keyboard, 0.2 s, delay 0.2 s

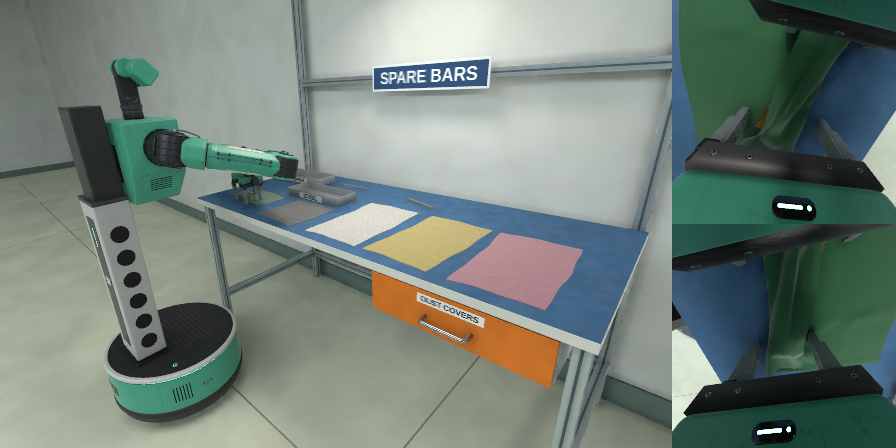R -432 515 1725, 0 100 0, 71 0 71, 70. L -492 515 1826, 0 100 0, -70 -1 -71, 99. Base. Camera 1332, -2 36 93, 100 5 0

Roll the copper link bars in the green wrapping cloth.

R> a1 s1 x3 L> a5 s4 x9
